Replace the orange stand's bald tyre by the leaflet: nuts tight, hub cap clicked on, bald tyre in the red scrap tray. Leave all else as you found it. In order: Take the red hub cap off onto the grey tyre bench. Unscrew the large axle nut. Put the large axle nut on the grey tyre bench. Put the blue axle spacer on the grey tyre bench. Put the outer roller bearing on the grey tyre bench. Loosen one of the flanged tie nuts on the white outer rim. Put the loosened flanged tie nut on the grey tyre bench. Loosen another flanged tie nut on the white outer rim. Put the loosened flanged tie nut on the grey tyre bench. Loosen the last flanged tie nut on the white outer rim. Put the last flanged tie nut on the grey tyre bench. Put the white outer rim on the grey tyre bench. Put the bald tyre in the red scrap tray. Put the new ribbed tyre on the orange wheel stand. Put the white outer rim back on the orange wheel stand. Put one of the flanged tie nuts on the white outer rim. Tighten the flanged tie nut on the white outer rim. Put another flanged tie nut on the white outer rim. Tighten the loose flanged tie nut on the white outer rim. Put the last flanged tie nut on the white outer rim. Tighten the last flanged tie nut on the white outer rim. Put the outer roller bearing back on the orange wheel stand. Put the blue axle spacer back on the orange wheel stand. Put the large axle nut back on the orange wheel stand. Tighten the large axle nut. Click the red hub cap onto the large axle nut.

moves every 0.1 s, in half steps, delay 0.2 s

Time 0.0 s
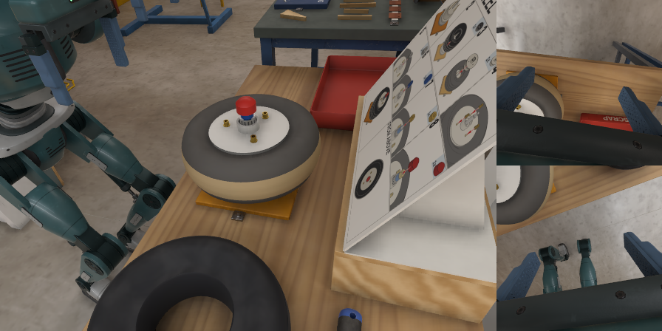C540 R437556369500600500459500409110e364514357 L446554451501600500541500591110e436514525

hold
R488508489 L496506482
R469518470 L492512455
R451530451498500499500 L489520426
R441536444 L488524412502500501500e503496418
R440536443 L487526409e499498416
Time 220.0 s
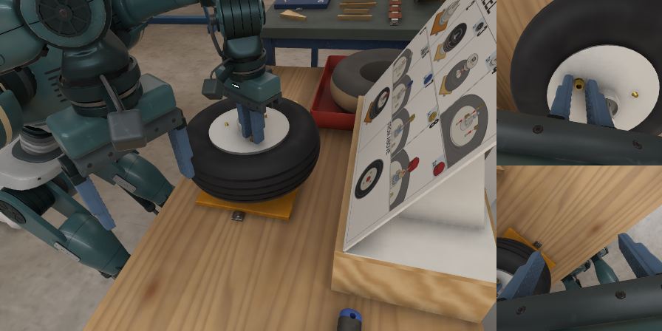C540 R462571323500600500426500433097e390530306 L493594381500600500418500558018e476543454

L500502500500384500500
L500500500500384500500
L500500500500384500500
L500500500500384500500e494480499
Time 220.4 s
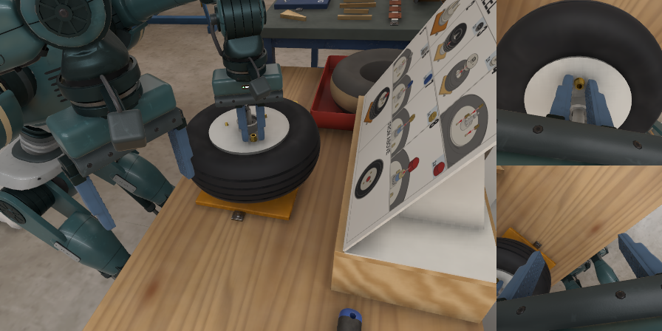C540 R462571323500600500426500433097e390530306 L493594381500600500401500488018e476542454

L500500500500384500500
L500498500500384500500
L500500500500384500500
L500500500500382500500
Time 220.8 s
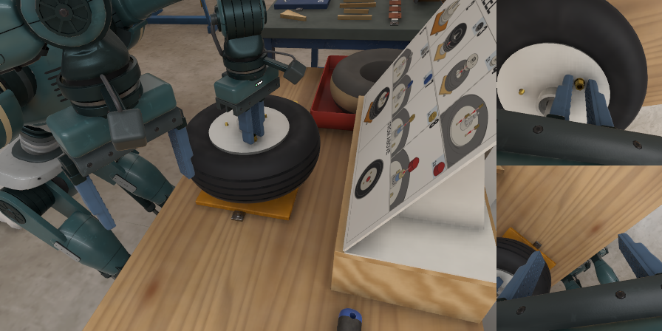C540 R462571323500600500426500433097e390530306 L493594381500600500451500413018e474538454

L500500500500384500500
L500500500500384500500
L500500500500384500500
L500500500500384500500
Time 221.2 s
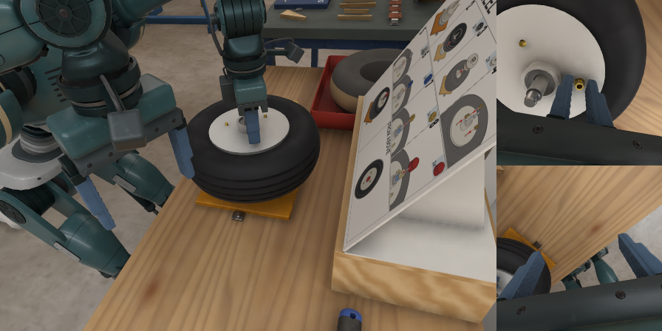C540 R462571323500600500426500433097e390530306 L493594381500600500522500402018e474536454

L500500500500384500500
L500500500500382500500
L500500500500390500482
L500500500500430500500
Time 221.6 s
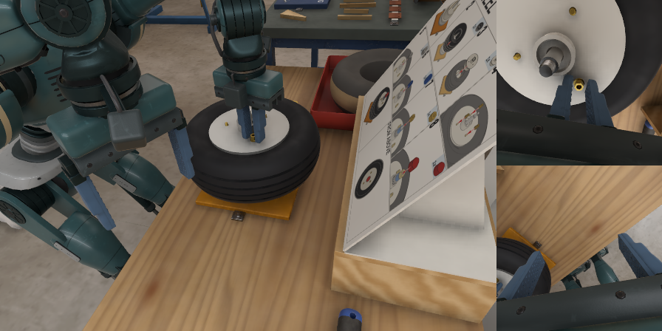C540 R462571323500600500426500433097e390530306 L493594381501600499587499451018e472533454

L500498500499472502500
hold
L500500500500500500500
hold
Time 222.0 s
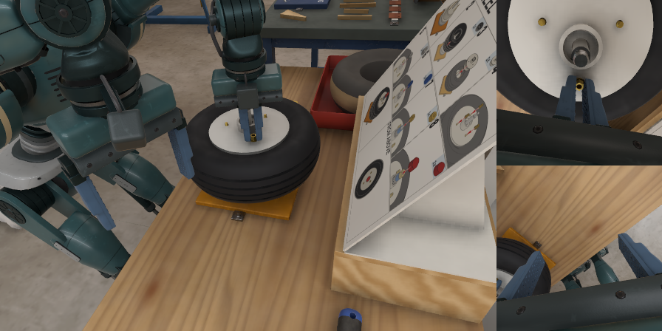C540 R462571323500600500426500433097e390530306 L492594381500600499600500502010e471531453

hold
hold
hold
L500500500500524500500
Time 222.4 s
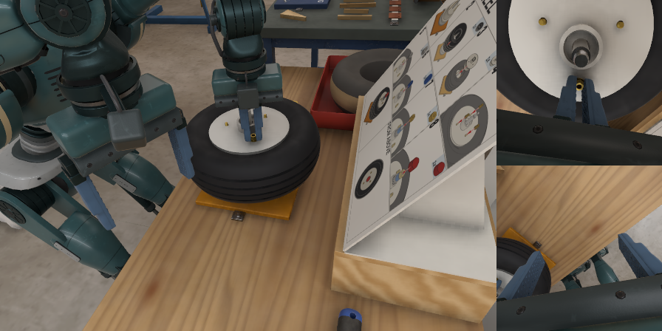C540 R462571323500600500426500433097e390530306 L492594381501600500600499501009e471531453

L500500500500554500500
L500500500500584500500
L500500500500602500500
L500500500500612500500
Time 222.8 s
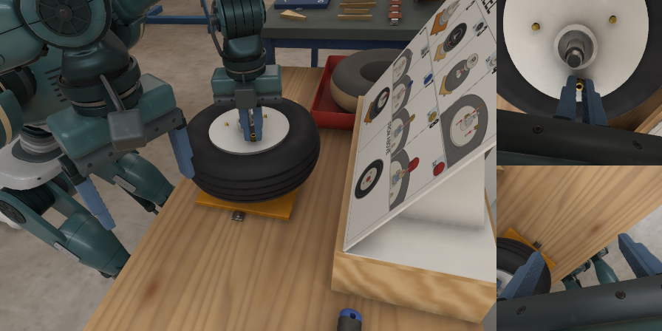C540 R462571323500600500426500433097e390530306 L492594381501600500597499476009e472532453

L500500500500616500500
L500500500500616500500
L500500500500616500500e504510500
L500500500500616500500
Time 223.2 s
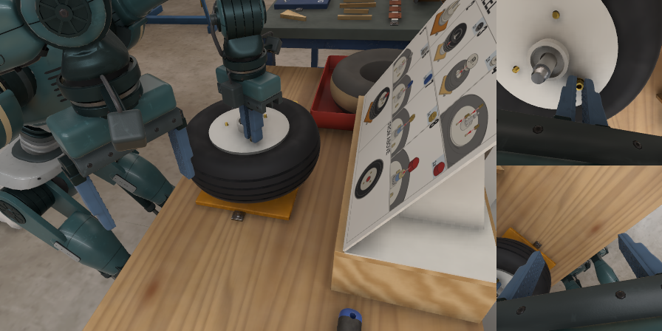C540 R462571323500600500426500433097e390530306 L493594381500600500559499419009e473535454

L500500500500616500500
L500500500500616500500
L500500500500616500500
L500500500498616499500
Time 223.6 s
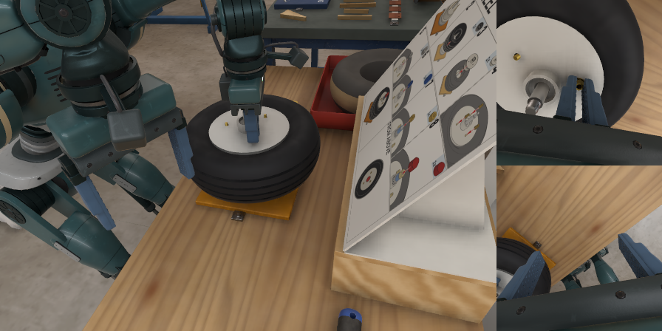C540 R462571323500600500426500433097e390530306 L493594381500600500480500402009e474538454

L500500500498618499500
L500500500500616500500
L500500500500616500500
L500500500500616500500
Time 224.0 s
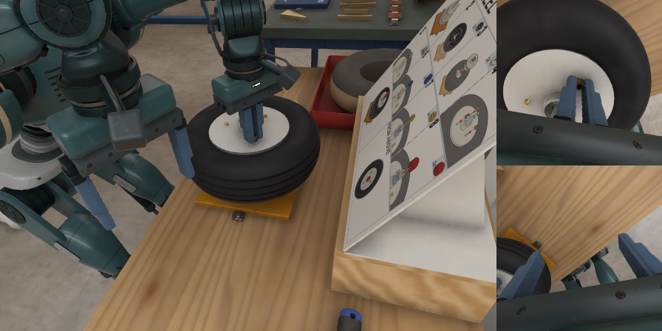C540 R462571323500600500426500433097e390530306 L493594381500600500414500450009e476541455

L500500500500618500500
L500500500500616500500
L500500500500616500500
L502500501500616500500e500502504
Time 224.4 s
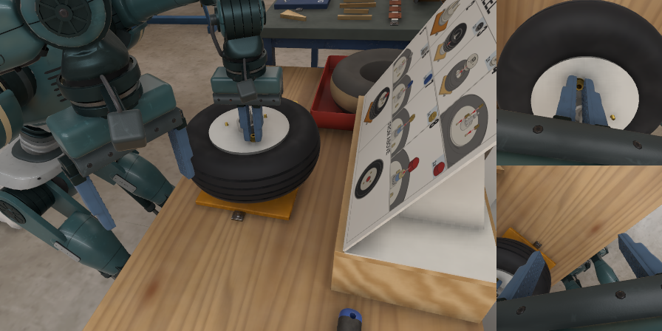C540 R462571323500600500426500433097e390530306 L492594381500600500405500530009e476543454

L502500501500618500500
L502500501500616500500
L500500500500616500500
L500500500500616500500
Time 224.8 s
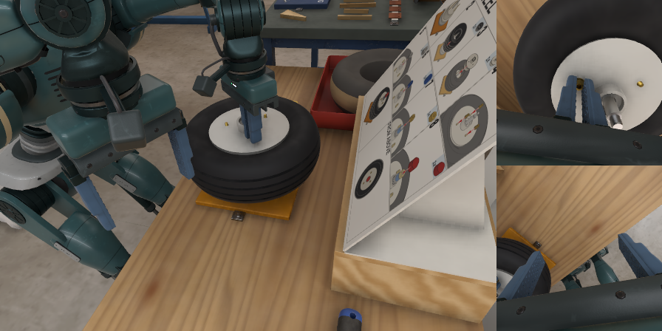C540 R462571323500600500426500433097e390530306 L492594381500600500459500591009e477545455

L500500500500608500510
L500500500500570500509
L500500500500524500500
L500500500500482500500
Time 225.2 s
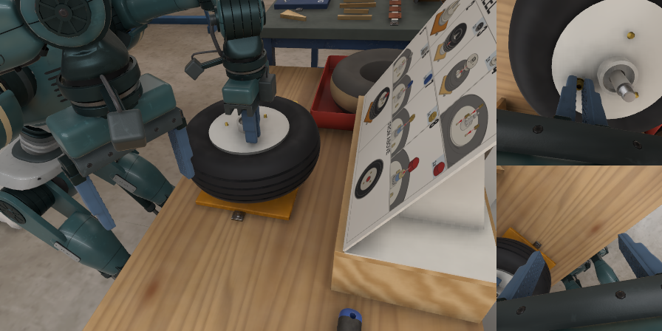C540 R462571323500600500426500433097e390530306 L493594381500600500545500590016e477547454

L500500500500452500500
L500500500500420500500
L500500500500396500500
L500500500500386500500
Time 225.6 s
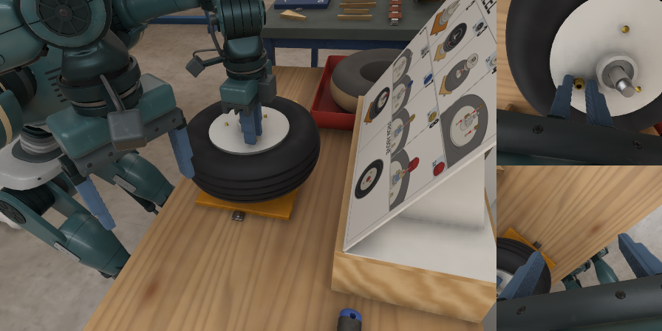C540 R462571323500600500426500433097e390530306 L493594381500600500527500596018e477546454

L500500500500384500500
L500500500500384500500
L500500500500384500500e496482500
L500500500500384500500
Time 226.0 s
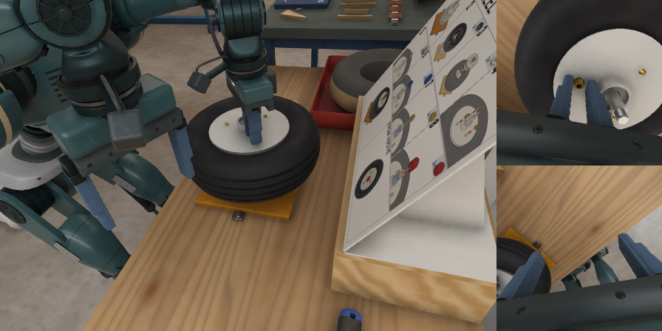C540 R462571323500600500426500433097e390530306 L493594381500600500458500591018e477545455

L500498500500384500500
L500500500500384500500
L500500500500384500500
L500500500500384500500
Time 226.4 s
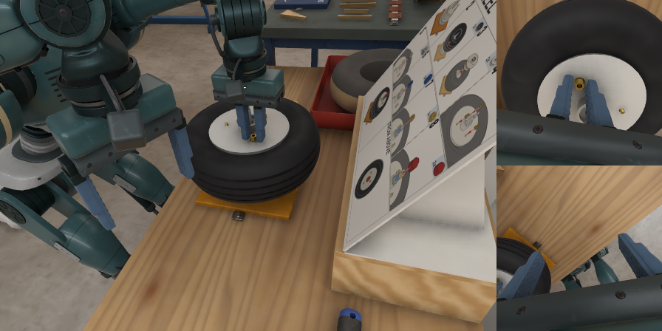C540 R462571323500600500426500433097e390530306 L493594381500600500402500520018e476542454

L500500500500384500500
L500500500500382500500
L500500500500382500500
L500500500500384500500
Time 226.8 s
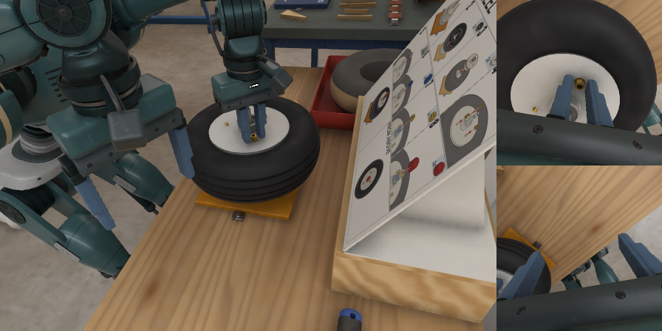C540 R462571323500600500426500433097e390530306 L493594381500600500414500450018e475540454

L500500500500384500500
L500500500500384500500
L500500500500384500500
L500500500500384500500
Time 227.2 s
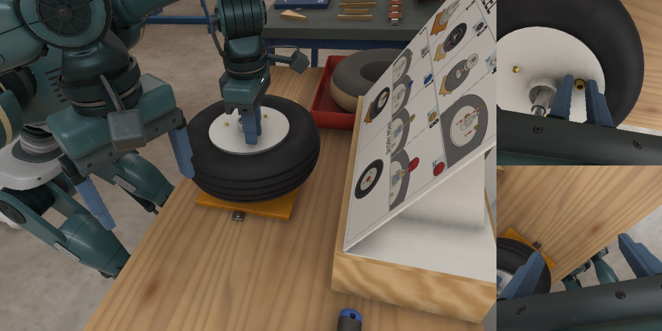C540 R462571323500600500426500433097e390530306 L493594381500600500480500402018e474538454

L500500500500384500500
L500500500500384500500
L500500500500384500500
L500500500500384500500e488478493
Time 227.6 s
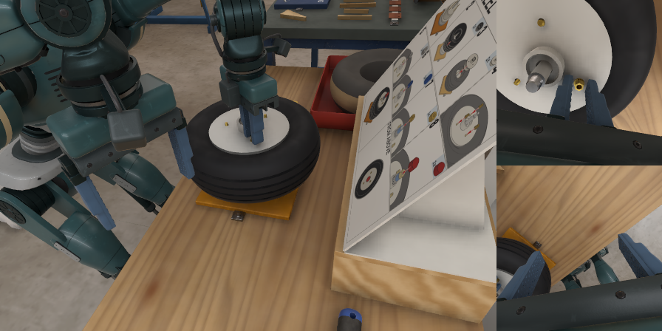C540 R462571323500600500426500433097e390530306 L493594381501600500567499426018e473534454

L500498500499390502482
L500498500499428502500
L500500500500470500500
hold
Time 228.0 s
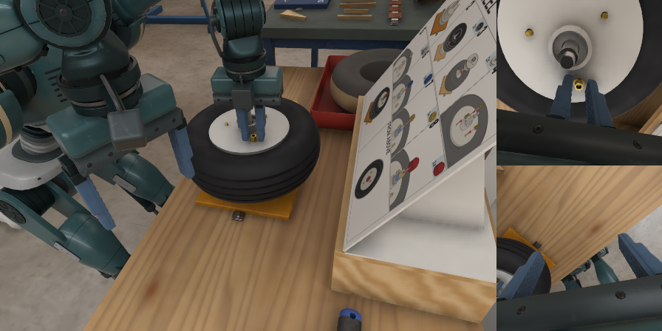C540 R462571323500600500426500433097e390530306 L493594381500600499600499495014e471531453

hold
hold
hold
hold
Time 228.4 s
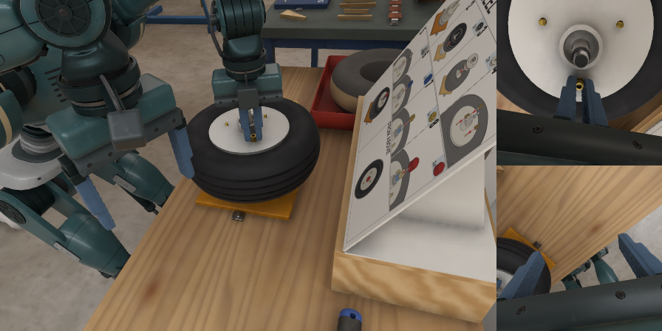C540 R462571323500600500426500433097e390530306 L492594381501600500600499501009e471531453

L500502500500524500500
L500502500500552500500
L500502500500582500500
L500502500500604500500
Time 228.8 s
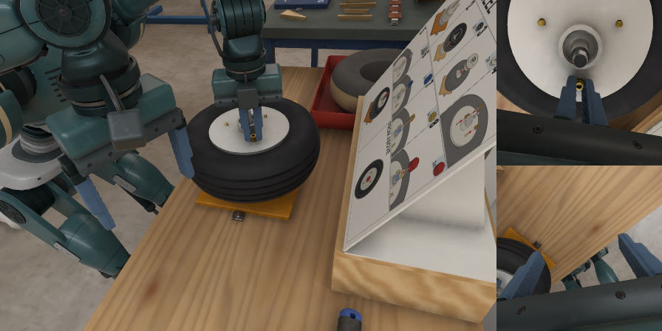C540 R462571323500600500426500433097e390530306 L492594381501600500600499495009e471531453

L500502500500614500500
L500502500500618500500
L500502500500618500500
L500502500500618500500
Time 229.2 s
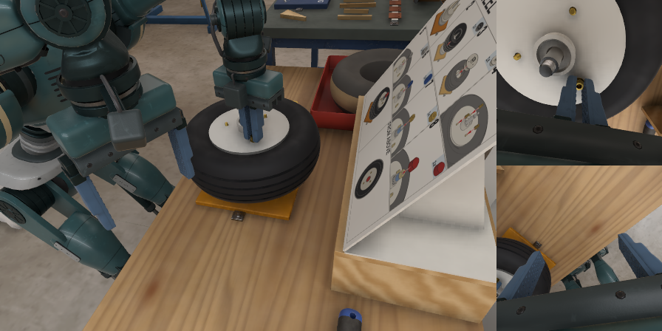C540 R462571323500600500426500433097e390530306 L493594381500600500568500426009e473535454

L500502500500616500500
L500502500500616500500
L500502500500616500500
L500502500500616500500
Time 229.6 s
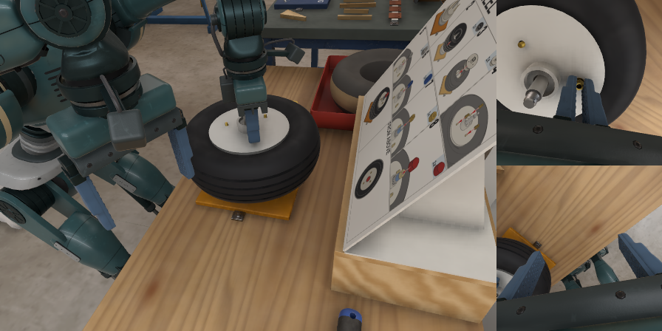C540 R462571323500600500426500433097e390530306 L493594381500600500490500400009e475538454

L500502500498616499500
L500502500498616499500e503506506
L500502500500618500500
L499502502500618500500
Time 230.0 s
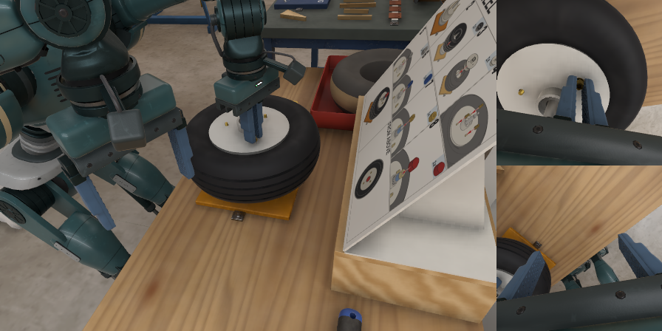C540 R462571323500600500426500433097e390530306 L493594381500600500420500440009e476541455

L499502502500616500500
L500502500500616500500
L500502500500616500500
L502502501500616500500
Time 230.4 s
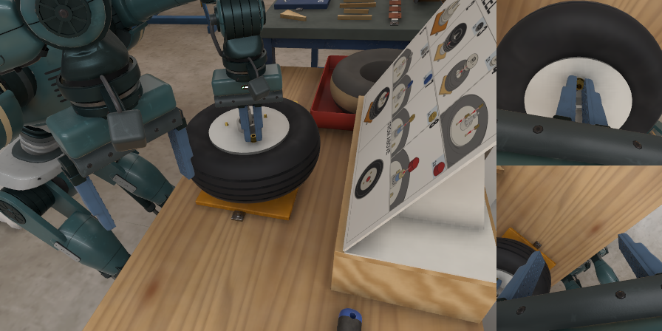C540 R462571323500600500426500433097e390530306 L492594381500600499402501520009e476543455

L502502501500616500500
L502500501501616498500
L502500501501616498500
L502500501500616500500
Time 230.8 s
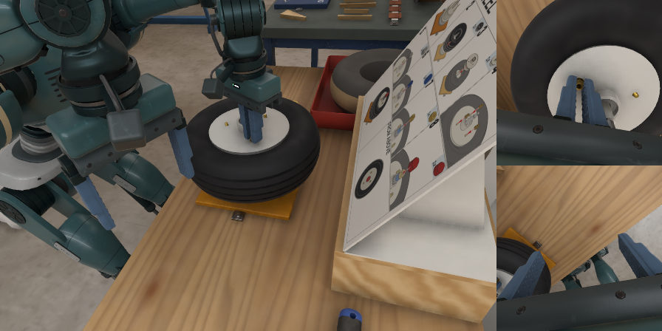C540 R462571323500600500426501433097e390530306 L492594381500600500440500580009e477545455

L502500501500618500500
L500500500500610500510
L500500500500568500509
L500500500500522500500
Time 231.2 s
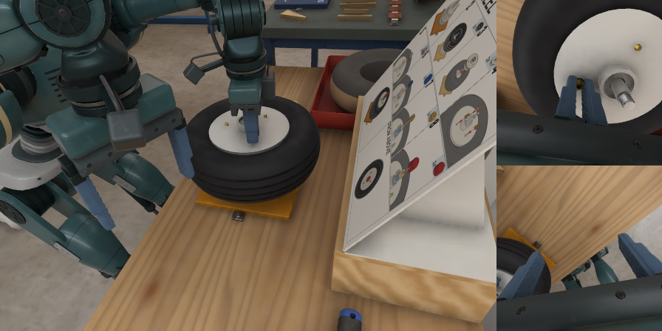C540 R462571323500600500426501433097e390530306 L492594381500600500520500598009e477547455

L500500500500482500500
L500500500500452500500e498490504
L500500500500420500500
L500500500500398500500
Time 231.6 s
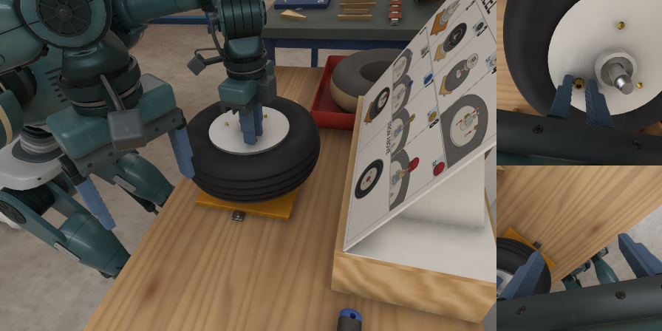C540 R462571323500600500426500433097e390530306 L493594382500600500539500592018e477547455

L500500500500388500500
L500500500500384500500
L500500500500384500500
L500500500500384500500
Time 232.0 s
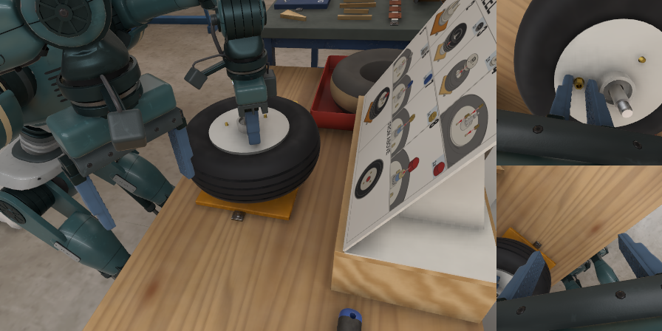C540 R462571323500600500426500433097e390530306 L493594382500600500468500595018e477545455

L500500500500382500500
L498500499500384500500
L498500499500384500500
L500500500500384500500
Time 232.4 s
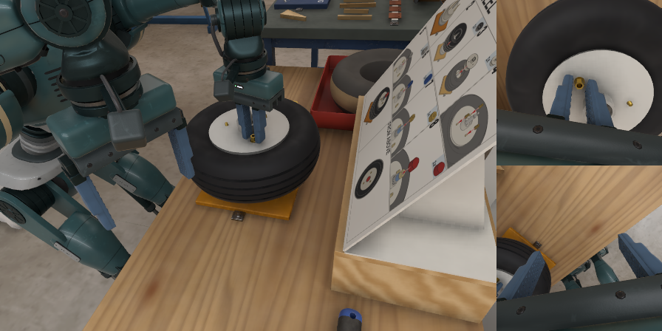C540 R462571323500600500426500433097e390530306 L493594382500600500413500549018e476544455

L502500501500384500500
L500500500500384500500e494482499
L500500500500382500500
L500500500500384500500
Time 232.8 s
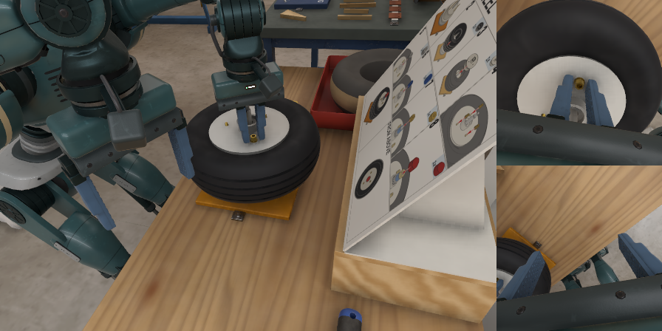C540 R462571323500600500426500433097e390530306 L493594381500600500405500469018e476542455

L500500500500384500500
L500500500500384500500
L500500500500382500500
L500500500500384500500
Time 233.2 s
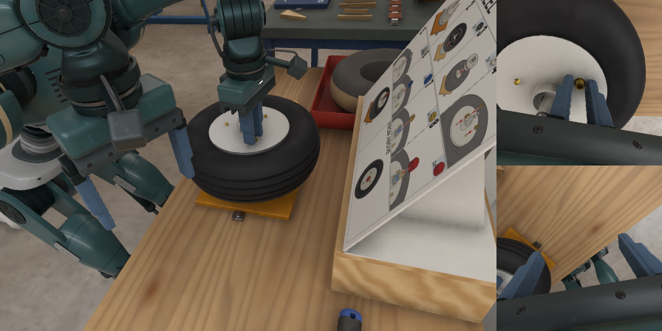C540 R462571323500600500426500433097e390530306 L493594381501600500470500405018e474538454

L500498500500384500500
L500500500500384500500
L501500498500384500500
L500500500500384500500
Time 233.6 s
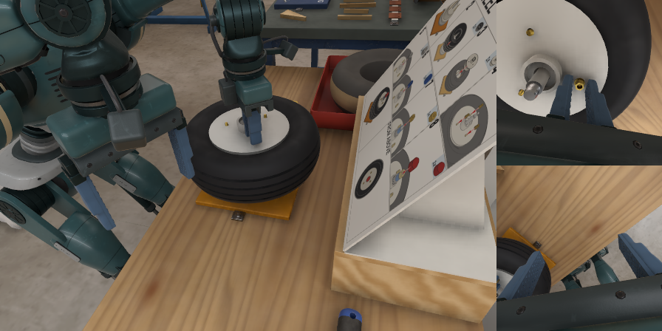C540 R462571323500600500426500433097e390530306 L492594381501600500541500409018e474536454

L500500500500384500500
L500500500499392502482
L500500500499430502500
L500500500500470500500
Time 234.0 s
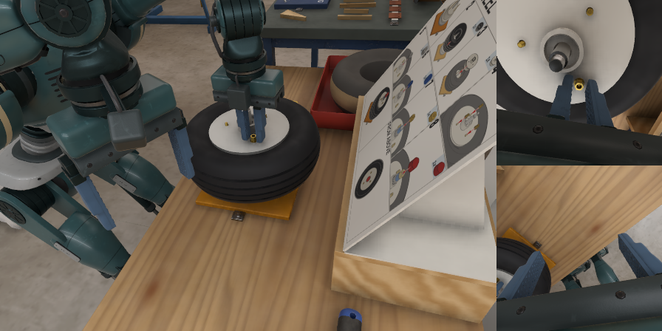C540 R462571323500600500426500433097e390530306 L493594381501600500598499479018e472532453

hold
hold
hold
hold
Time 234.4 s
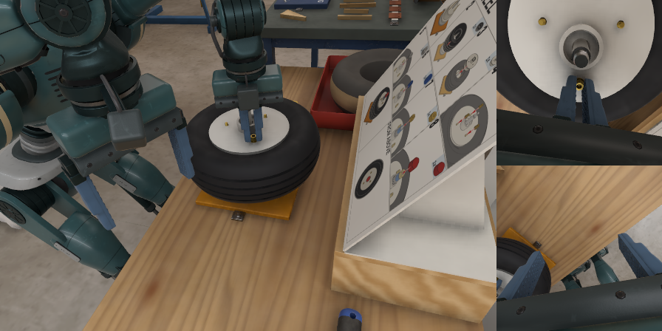C540 R462571323500600500426500433097e390530306 L492594381500600500600500502009e471532453

L502500501500522500500
L500500500500548500500
L500500500500578500500
L500500500500600500500
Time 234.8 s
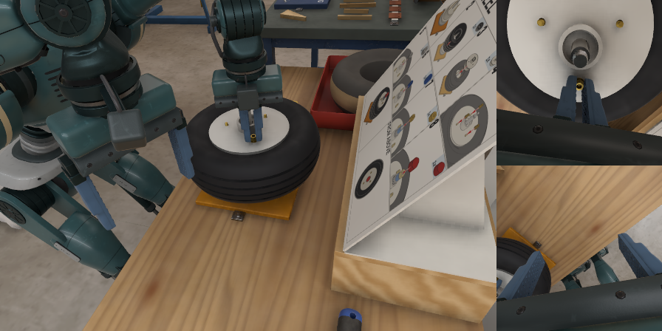C540 R462571323500600500426500433097e390530306 L492594381500600500600500491009e472532453

L500500500500612500500e505510503
L500500500500614500500
L500500500500614500500
L500500500500614500500
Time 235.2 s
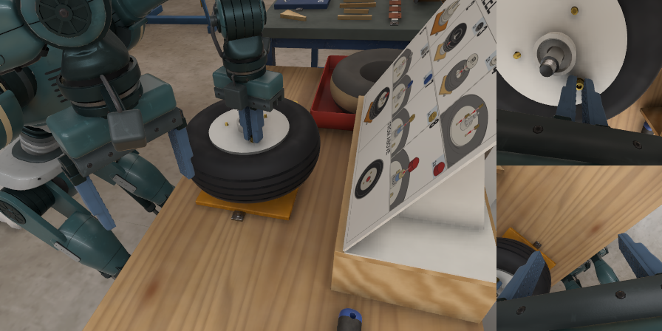C540 R462571323500600500426500433097e390530306 L492594381500600500569500428009e473535454

L500500500500614500500
L500500500500614500500
L500500500500614500500
L500500500500614500500
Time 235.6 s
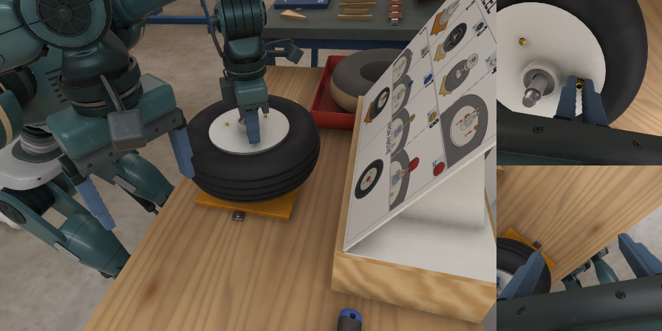C540 R462571323500600500426500433097e390530306 L493594381500600500505500400009e474538454

L500500500500614500500
L500500500500614500500
L500500500500614500500
L500500500500614500500
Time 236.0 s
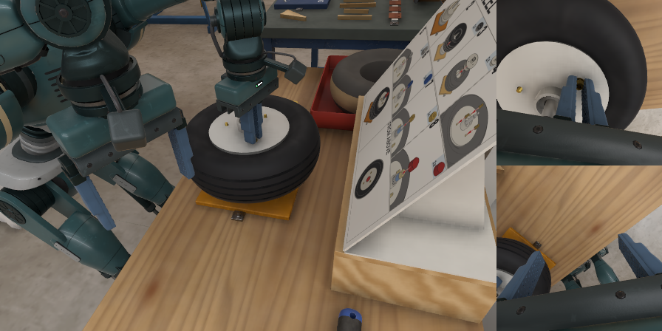C540 R462571323500600500426500433097e390530306 L493595381500600500430500428009e475541454

L500500500500612500500
L500500500500614500500e501502503
L500500500500614500500
L500500500500614500500
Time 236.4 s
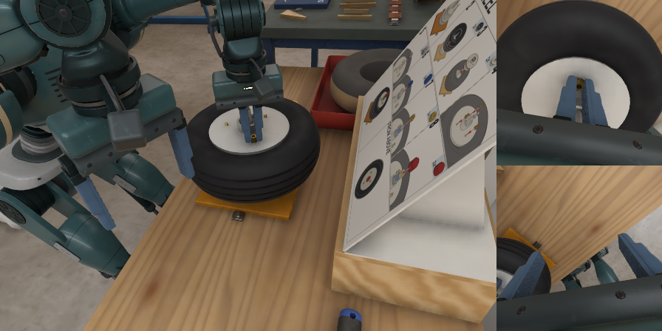C540 R462571323500600500426500433097e390530306 L493595381501600500401501511009e476543454

L500500500500614500500
L500500500500614500500
L500500500500614500500
L500500500500614500500
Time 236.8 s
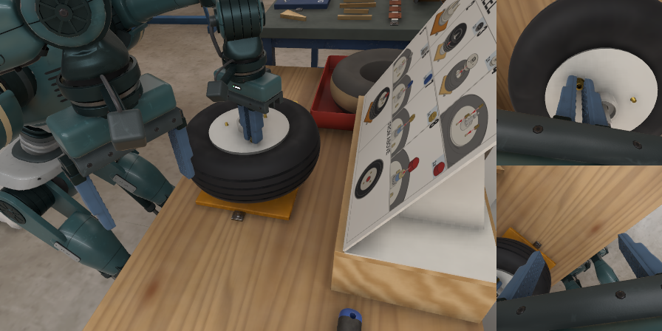C540 R462571323500600500426500433097e390530306 L492595381501600500433500574009e476544455

L500500500500614500500
L500500500500606500500
L500500500500570500500
L500500500500530500500
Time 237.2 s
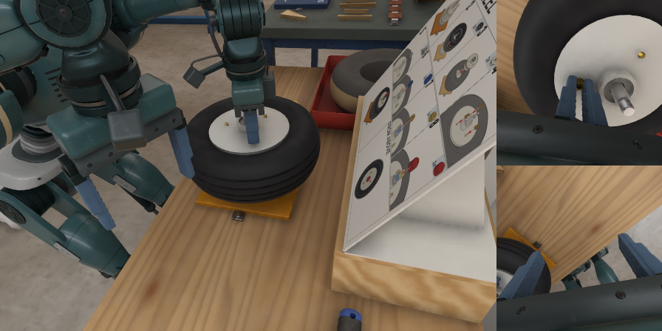C540 R462571323500600500426500433097e390530306 L493595381501600500507500600009e477546455

hold
hold
L500500500500500500510
L500500500500500500508
